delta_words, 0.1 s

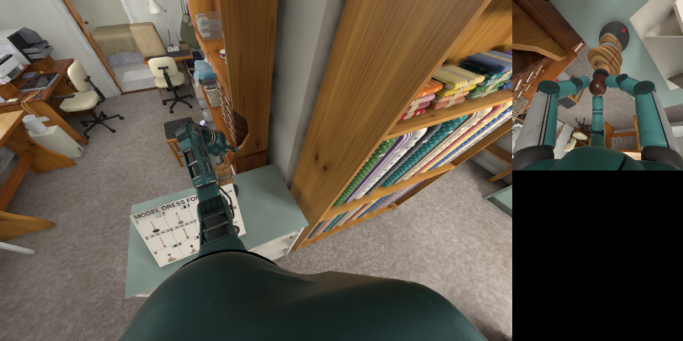R -170 579 533, -4 97 25, -78 12 -61, 28, tips 0 -23 152, 20 11 151, -19 11 152. Base. Head -24 52. Camera 1682, 0 79 61, 100 0 0

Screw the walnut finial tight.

R right 1 ccw 25 close 1t500500500i499500500m500500500
